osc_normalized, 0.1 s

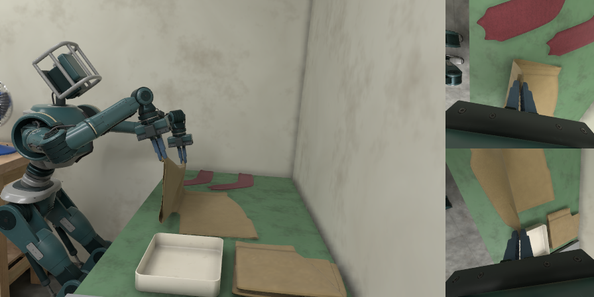R 529 -301 275, 36 0 -93, 93 -1 36, 5. L 544 135 157, 21 -1 -98, 98 0 21, 5. Base. Camera 762 -1479 551, -2 98 -20, 100 4 7

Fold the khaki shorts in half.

[0.078, -0.001, 0.003, 0.000, 0.000, 0.000, 0.94, 0.040, 0.001, 0.003, -0.001, 0.018, -0.001, 0.95, 0.000, 0.000, 0.000]
